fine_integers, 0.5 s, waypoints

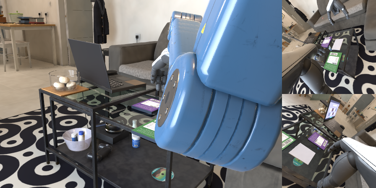R 602 -529 649, -1 0 -100, 100 -1 -1, 118, tips 22 -3 176, 33 136 178, 9 136 178, -14 57 94, -30 56 85. L 517 -131 658, 0 2 -100, -72 69 1, 136, tips 21 40 161, 30 -173 160, 5 -173 161, -18 -173 156, -41 -169 128. Camera 85 573 934, 61 -74 -30, -77 -64 2
60156,-52889,64936,-22321,-22076,139,11778,2154,-322,17648,3349,13571,17785,867,13601,17790,-1439,5692,9393,-2991,5554,8464,51690,-13145,65821,-12276,28812,215,13630,2136,3995,16113,2990,-17259,15955,549,-17299,16097,-1794,-17326,15611,-4083,-16913,12818

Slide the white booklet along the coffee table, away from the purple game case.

66100,-45175,63297,-22469,-22041,11,11741,2156,-326,17644,3345,13545,17843,870,13543,17791,-1460,5708,9343,-2934,5558,8466,56739,-16518,64418,-6890,30674,-56,13630,2160,4005,16098,2987,-17221,16071,550,-17219,16067,-1794,-17322,15618,-4082,-16960,12757
